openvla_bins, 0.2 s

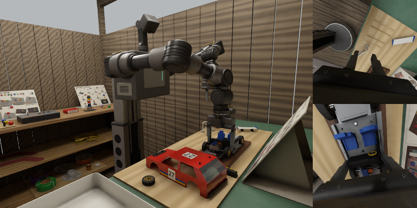R 288 173 818, 2 99 15, 75 9 -66, 93. L 356 -25 1179, 3 99 16, 87 5 -49, 38. Base. Camera 1215, -3 -99 -16

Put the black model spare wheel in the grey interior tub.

128 125 127 128 128 128 215 128 128 128 128 128 128 88 128 128 128
